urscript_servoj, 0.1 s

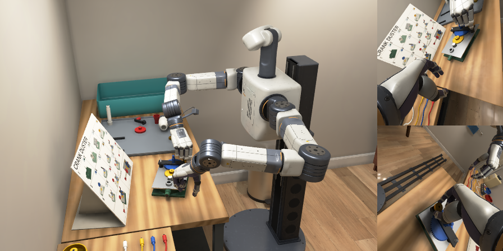R joints 88 11 -88 91 104 -58 -27, 445 139 86, 0 0 -100, -21 98 0, 10, tips 14 30 124, 15 65 125, 7 44 70, -10 40 62, -21 39 57. L joints 85 85 -77 99 113 -67 -39, 489 411 132, 1 0 -100, -64 77 -1, 40, tips 15 -20 124, 23 -75 125, 6 -75 125, -10 -41 65, -22 -39 59. Torso joints 603. Base. Camera 677 1453 926, -16 -88 -45, -98 20 -2
servoj([1.5343, 0.1945, -1.5358, 1.5927, 1.8082, -1.0095, -0.4652]) # right
rq_move(229) # right
set_thumb([0.014, 0.030, 0.124]) # right
set_index([0.015, 0.065, 0.125]) # right
set_middle([0.007, 0.044, 0.070]) # right
set_ring([-0.010, 0.040, 0.062]) # right
set_little([-0.021, 0.039, 0.057]) # right
servoj([1.4813, 1.4791, -1.3502, 1.7323, 1.9775, -1.1767, -0.6810]) # left
rq_move(149) # left
set_thumb([0.015, -0.020, 0.124]) # left
set_index([0.023, -0.075, 0.125]) # left
set_middle([0.006, -0.075, 0.125]) # left
set_ring([-0.010, -0.041, 0.065]) # left
set_little([-0.022, -0.039, 0.059]) # left
set_torso([0.603])
set_base([0.000, 0.000, 0.0000])

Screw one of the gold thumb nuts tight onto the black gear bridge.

servoj([1.6044, 0.2336, -1.6309, 1.7430, 1.5334, -0.8688, 0.1025]) # right
rq_move(255) # right
set_thumb([0.016, 0.041, 0.121]) # right
set_index([0.017, 0.052, 0.122]) # right
set_middle([0.007, 0.044, 0.068]) # right
set_ring([-0.010, 0.040, 0.060]) # right
set_little([-0.021, 0.039, 0.055]) # right
servoj([1.4774, 1.4792, -1.3578, 1.7325, 1.9770, -1.1676, -0.6858]) # left
rq_move(148) # left
set_thumb([0.015, -0.019, 0.124]) # left
set_little([-0.021, -0.039, 0.059]) # left
set_torso([0.608])
set_base([0.000, 0.000, 0.0001])
